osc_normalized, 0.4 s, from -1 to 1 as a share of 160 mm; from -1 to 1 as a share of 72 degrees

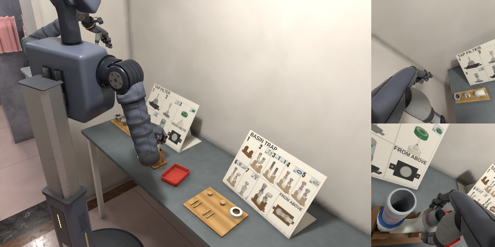R 367 -144 139, 0 -1 -100, 74 -68 0, 52, tips 16 12 125, 24 79 125, 6 79 125, -10 43 56, -22 42 51. L 484 273 545, 0 0 -100, -100 0 0, 96, tips 15 12 123, 21 -106 124, 4 -106 125, -13 -107 122, -28 -104 102. Base. Camera -703 -885 1001, 77 41 -50, 48 -87 3

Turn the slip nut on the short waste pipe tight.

[0.002, 0.001, -0.001, -0.001, -0.004, 0.617, -0.31, 0.003, -0.017, 0.000, 0.001, 0.029, -0.001, 0.000, 0.029, -0.001, 0.001, -0.014, 0.048, 0.001, -0.009, 0.039, 0.000, 0.000, 0.000, 0.000, 0.000, 0.000, -1.00, 0.000, 0.000, 0.000, 0.000, 0.000, 0.000, 0.000, 0.000, 0.000, 0.000, 0.000, 0.000, 0.000, 0.000, 0.000, 0.000, 0.000, 0.000]
